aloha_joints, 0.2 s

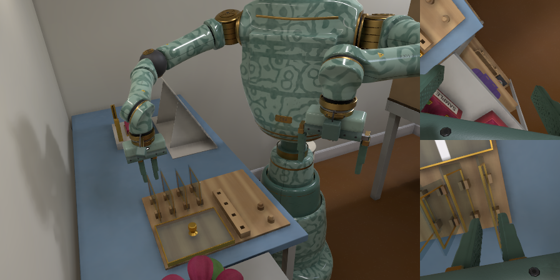R joints 79 36 -83 70 -132 100 -47, 562 -266 135, -1 1 -100, 77 -64 -1, 21. L joints 102 41 -95 95 130 -108 88, 499 209 275, 0 0 -100, 0 100 0, 110. Torso joints 379. Base. Camera 1140 288 685, -75 -44 -49, -48 88 -6
[1.776, 0.714, -1.656, 1.656, 2.265, -1.891, 1.544, 1.00, 1.370, 0.630, -1.448, 1.222, -2.300, 1.746, -0.820, 0.19, 0.379, 0.000, 0.000, 0.000]

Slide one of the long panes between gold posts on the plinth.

[1.775, 0.714, -1.656, 1.655, 2.265, -1.891, 1.543, 1.00, 1.338, 0.610, -1.445, 1.179, -2.300, 1.705, -0.822, 0.19, 0.379, 0.000, 0.000, 0.000]
